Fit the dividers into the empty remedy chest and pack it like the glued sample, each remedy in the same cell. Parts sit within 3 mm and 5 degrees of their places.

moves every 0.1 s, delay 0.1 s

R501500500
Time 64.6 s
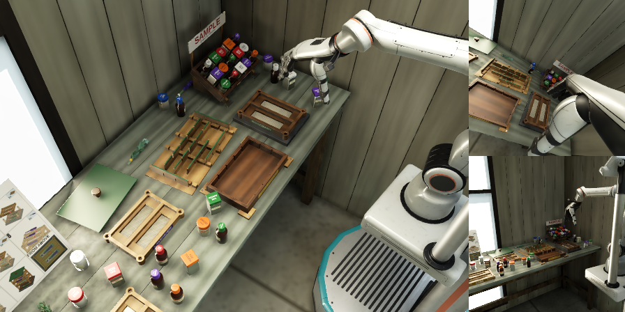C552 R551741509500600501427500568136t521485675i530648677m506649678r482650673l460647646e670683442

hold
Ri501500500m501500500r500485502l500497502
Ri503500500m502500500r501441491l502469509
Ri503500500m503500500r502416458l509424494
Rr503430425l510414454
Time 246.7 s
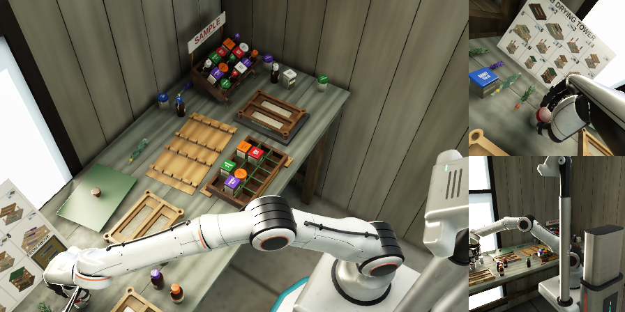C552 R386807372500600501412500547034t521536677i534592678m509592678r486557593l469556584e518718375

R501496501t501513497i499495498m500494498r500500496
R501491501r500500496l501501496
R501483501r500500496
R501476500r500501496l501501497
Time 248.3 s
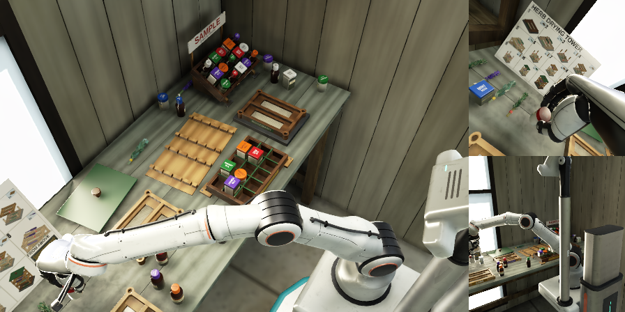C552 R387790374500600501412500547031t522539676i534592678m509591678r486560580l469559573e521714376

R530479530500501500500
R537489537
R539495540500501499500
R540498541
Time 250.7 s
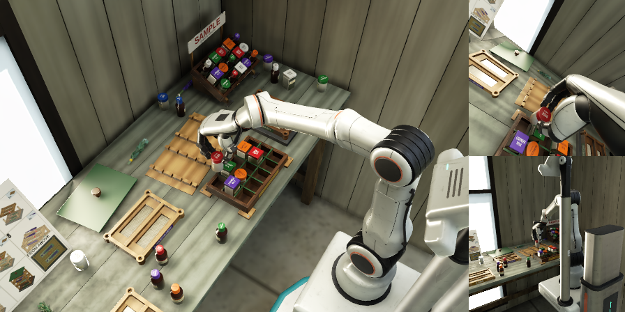C552 R486782477500600500416500554031t521539676i534592678m509591678r486561579l469559573e583681392

R533508533501501499500
R526515526
R515522515500501499500
R506523506
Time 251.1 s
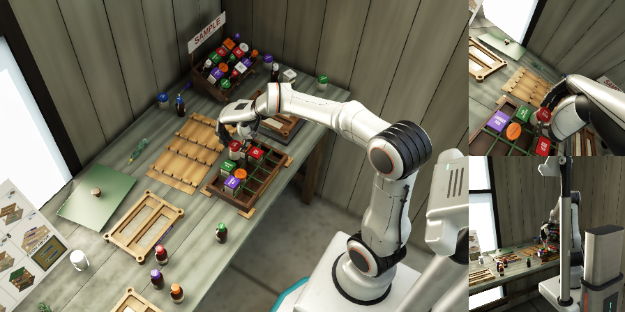C552 R498787490501600500416500555031t521539676i534592678m509591678r486561579l469559573e582682396

R502519501
R501511499
hold
hold
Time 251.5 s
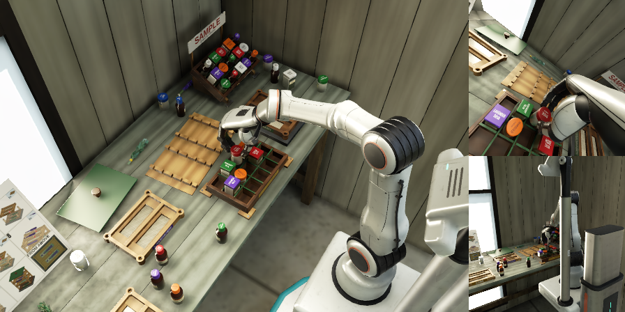C552 R499794491501600500417501555031t521539676i534592678m509591678r486561579l469559573e580682400

hold
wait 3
R500500499
hold
R500500499
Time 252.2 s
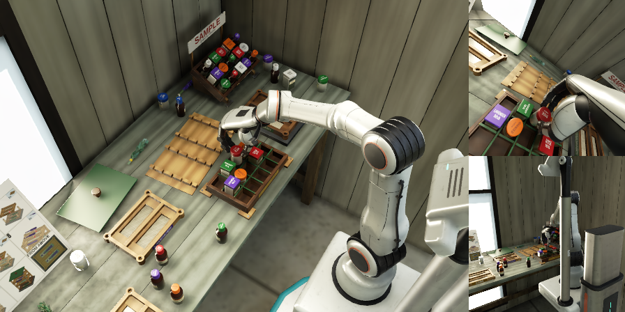C552 R499794490501600500417501555031t521539676i534592678m509591678r486561579l469559573e580682400

hold
hold
R501502500501500501500
R501507500
R501513500
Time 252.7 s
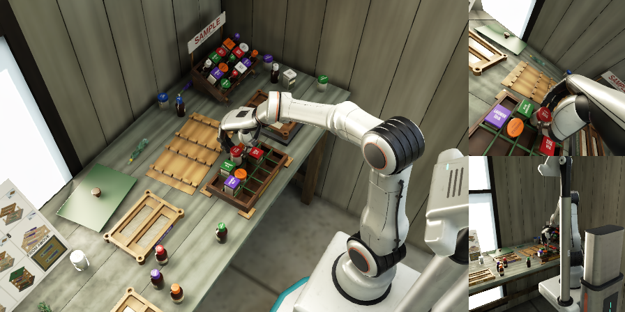C552 R499796491501600501417500555031t521539676i534592678m509591678r486561579l469559573e580682400

R501517500
R501516500
R501513499
R501509499
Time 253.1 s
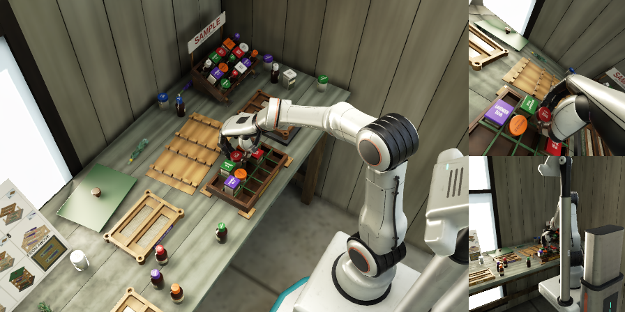C552 R499803491501600501417500555031t521539676i534592678m509591678r486561579l469559573e578683403

R500505499
R500502500
hold
hold
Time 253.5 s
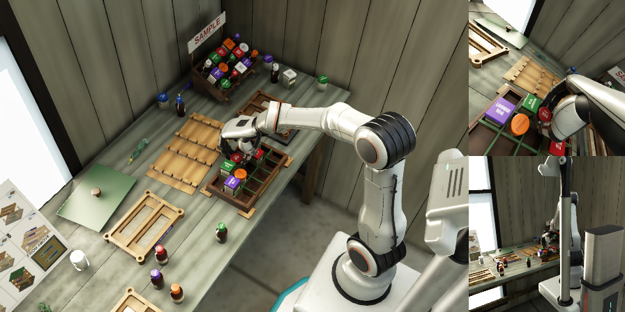C552 R499805491501600501417500555031t521538676i534592678m509591678r486561579l469559573e577684404

Rt501512497i499494498m499493497
Rt500504499i500498499m500498499
Rt500499500i500501500m500501500
Rt500499500i500502500
Rt500499500i500502500m500502500
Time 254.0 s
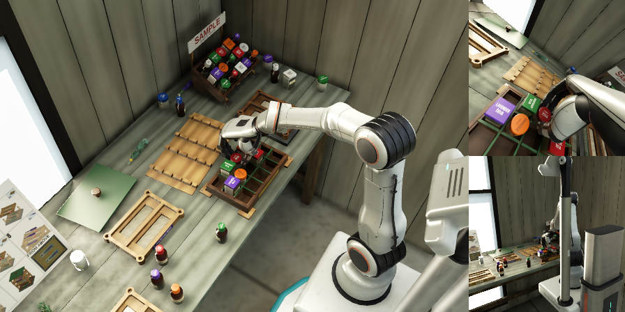C552 R499805491501600501417500555033t521537676i534592677m509592678r486561579l469559573e577684404

Rt500498500i500502500m500502500
Rt500498500i500502500m500503500
Rm500502500
R501499499t501500500i500502500m500503500r500499502l501498503
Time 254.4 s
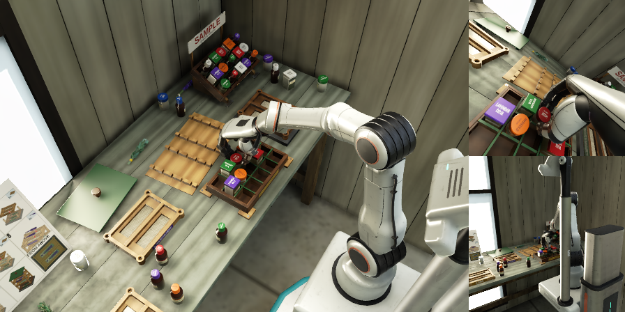C552 R499805491501600501417500555038t521535676i534595678m509594678r486561579l469559573e577684404

R501493499t500501500r500499505l501497504
R500486499t500498500i500504500m500504500r500496507l501497508
R498475498r500498508l500499505
R494468494r500500506l500499503
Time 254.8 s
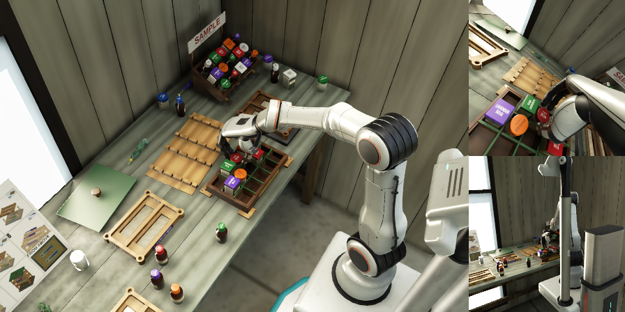C552 R499802491501600501417500555041t521535676i534597678m509598678r486558584l469556577e578683403

R483473486500499500500m500501500r500500506l501500502
R472485478r500500503l501500502
R463495471r500500503l501500502
R459498468500499500500r500500502l500500503
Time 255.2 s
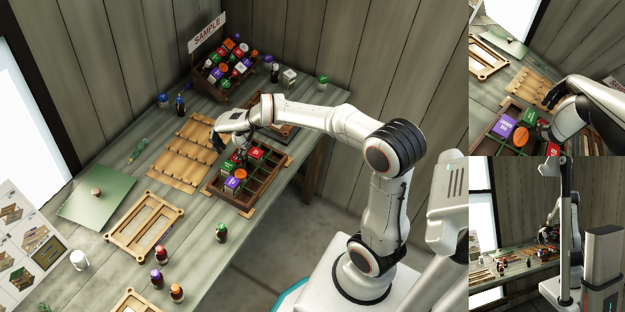C552 R491792485500600501416500555046t521533676i534600678m509600678r486557592l470556582e580682397

R457499467500498500500
R457499467
R458500466499499501500
R458499466
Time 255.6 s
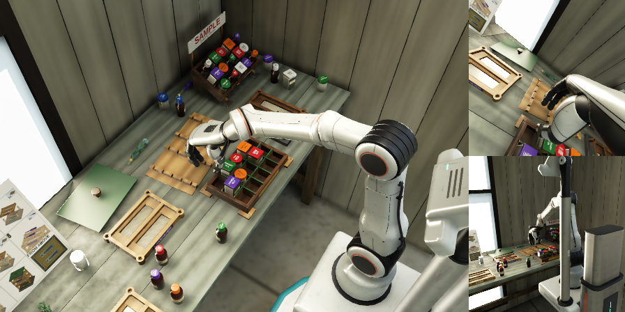C552 R473792471502600502416500554046t521533676i534600678m509600678r486557594l469556584e575683397

R459499467500499501500
R458499467500498501500
R458500467
R458499467
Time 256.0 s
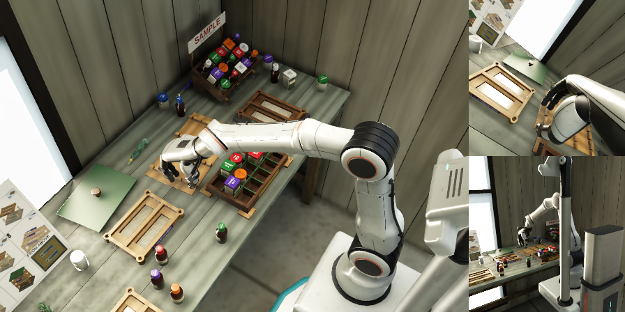C552 R454792456502600502415501552046t521533676i534600678m509600678r486557594l469556584e567684397

R459499467499499502500
R459499467
R459499467500498501500
R458499467500498501500
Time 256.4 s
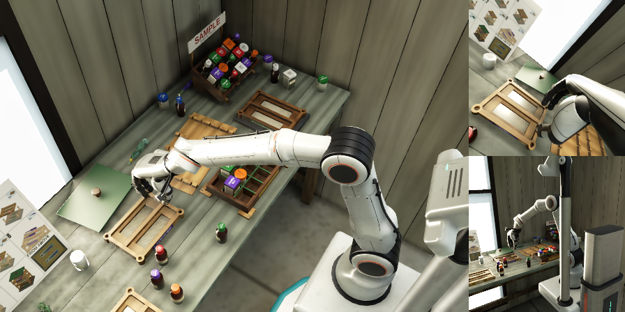C552 R435792441501600501414500551046t521533676i534600678m509600678r486557594l469556584e556688397

R458499467
R459499468499499501500
R459498468
R459498468500499502500
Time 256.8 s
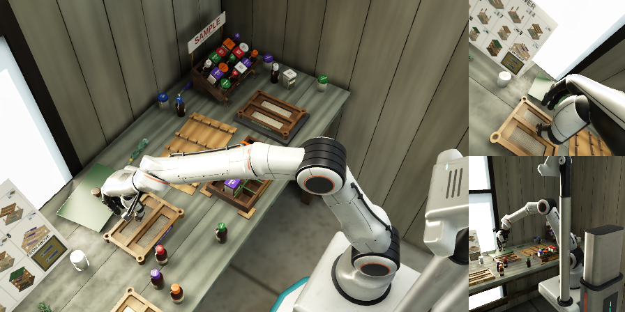C552 R415792427501600501413501549046t521533676i534600678m509600678r486557594l469556584e543695395

R459499467500498502500
R458499467
R459499469500499501500
R462501470500499501500
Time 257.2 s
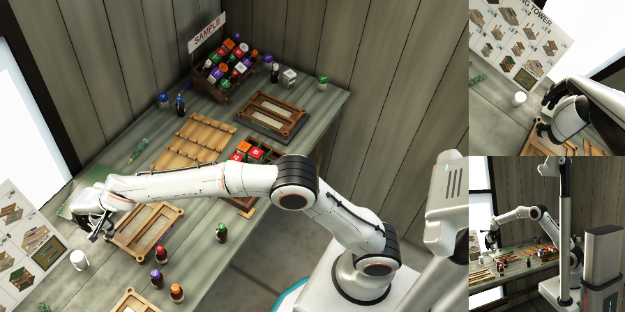C552 R396792412501600501412501548046t521533676i534600678m509600678r486557594l469556584e528705391

R470510476500499502500
R479519484500499502500
R489520492
R496514497
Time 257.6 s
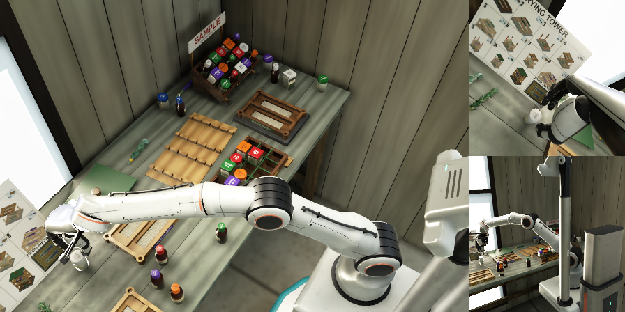C552 R382796401501600501412501547046t521533676i534600678m509600678r486557594l469556584e516719387

R500506501
hold
R502499501
hold
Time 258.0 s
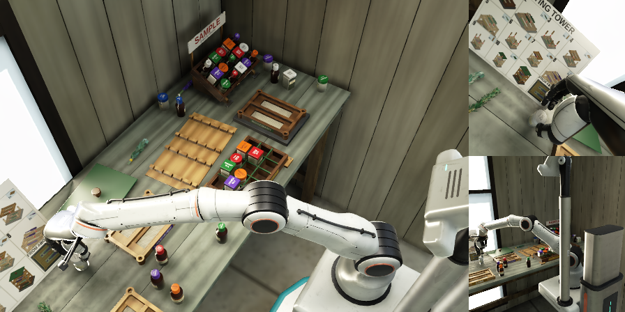C552 R381801400500600501412500547046t521533676i534600678m509600678r486557594l469556584e515720387

hold
hold
R502498501
hold
hold
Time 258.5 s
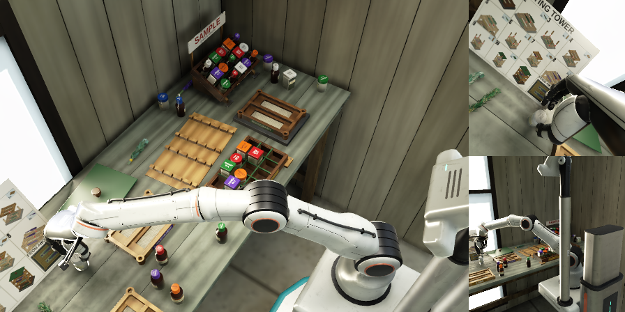C552 R381801400500600501412500547046t521533676i534600678m509600678r486557594l469556584e515720387

hold
R502502500
R502505500
R501509500
R501512501
